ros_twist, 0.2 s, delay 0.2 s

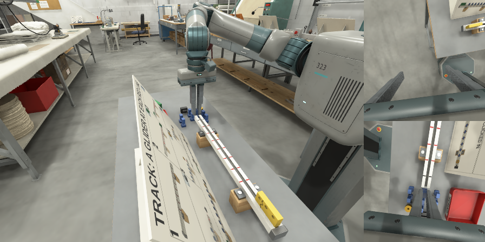R 505 -184 74, 0 0 -100, 100 5 0, 11. L 347 492 240, 0 0 -100, 0 -100 0, 128. Base. Camera 686 381 416, -18 -82 -55, -97 23 -3

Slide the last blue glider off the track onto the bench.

right_twist: {linear: {x: 0.001, y: -0.005, z: -0.044}, angular: {x: 0.00, y: 0.00, z: 0.00}}
right_gripper: {position: 0.000}
left_twist: {linear: {x: 0.000, y: 0.000, z: 0.000}, angular: {x: 0.00, y: 0.00, z: 0.00}}
left_gripper: {position: 0.128}
cmd_vel: {linear: {x: 0.000, y: 0.000}, angular: {z: 0.00}}
